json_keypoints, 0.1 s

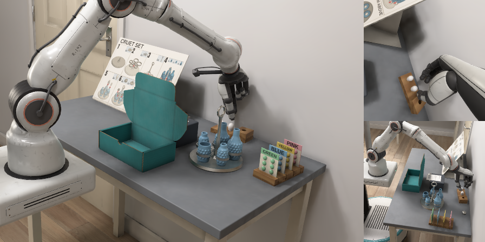R 765 -144 892, 20 -17 -97, 78 62 5, 36, tips 21 38 177, 33 95 178, 9 95 178, -14 57 94, -30 56 85. Base. Camera -476 -986 1388, 71 62 -35, 68 -73 8
{"arm": {"points": [741.3, -123.7, 1007.8, 743.1, -161.7, 890.6, 786.7, -127.3, 893.4], "thumb": [20.8, 37.9, 176.8], "index": [33.3, 95.0, 178.3], "middle": [8.8, 94.7, 177.5], "ring": [-13.9, 57.2, 93.8], "little": [-30.3, 55.7, 84.5]}, "base": [0.0, 0.0, 0.000]}

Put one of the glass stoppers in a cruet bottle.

{"arm": {"points": [741.6, -125.1, 999.3, 744.3, -162.5, 881.9, 787.7, -127.8, 885.1], "thumb": [20.9, 38.0, 176.8], "index": [33.3, 94.9, 178.3], "middle": [8.7, 94.6, 177.5], "ring": [-14.0, 57.3, 93.5], "little": [-29.9, 55.8, 84.5]}, "base": [0.1, 0.0, 0.000]}
